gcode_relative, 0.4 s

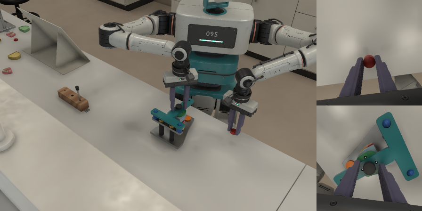R 380 -98 144, -1 1 -100, 38 -92 -1, 42. L 390 141 64, 0 0 -100, -50 -87 0, 26. Base. Camera 1403 4 966, -77 -14 -62, -19 98 1

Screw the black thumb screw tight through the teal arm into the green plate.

T1 G91 G1 X0.3 Y-0.5 Z0.4 A0.0 B-0.2 C18.9 S6.6
T2 G91 G1 X0.0 Y0.0 Z0.0 A0.0 B0.0 C0.0 S0.0
